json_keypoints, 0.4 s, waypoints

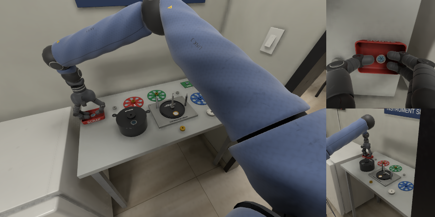R 755 253 20, 0 0 -100, -18 98 0, 31, tips 0 -27 159, 15 25 160, -15 27 162. Base. Head -13 43. Camera 137 -20 568, 71 -17 -68, -23 -97 0
{"arm": {"points": [755.4, 253.6, 139.7, 759.7, 228.3, 19.8, 750.8, 278.2, 19.7], "thumb": [0.0, -27.3, 159.2], "index": [15.2, 24.6, 160.5], "middle": [-15.2, 27.2, 161.6]}, "base": [0.0, 0.0, 0.000], "head": [-0.235, 0.742]}

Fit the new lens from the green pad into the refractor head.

{"arm": {"points": [763.7, 227.1, 200.3, 767.5, 201.8, 80.5, 758.9, 250.5, 80.2], "thumb": [0.0, -27.3, 158.7], "index": [15.2, 25.0, 160.6], "middle": [-15.2, 25.6, 160.5]}, "base": [-0.4, 0.6, 0.000]}
